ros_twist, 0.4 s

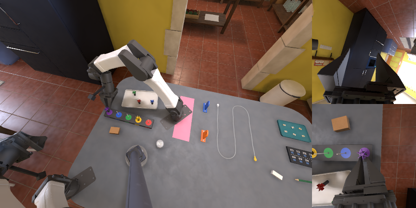R 309 5 48, -37 29 -88, 64 77 -1, 11. L 283 325 111, 83 -26 -50, 21 97 -15, 75. Camera -105 -38 629, 42 -29 -86, -57 -82 0

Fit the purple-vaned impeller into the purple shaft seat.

right_twist: {linear: {x: 0.000, y: 0.000, z: -0.034}, angular: {x: 0.00, y: 0.00, z: 0.00}}
right_gripper: {position: 0.009}
left_twist: {linear: {x: 0.000, y: 0.000, z: 0.000}, angular: {x: 0.00, y: 0.00, z: 0.00}}
left_gripper: {position: 0.075}
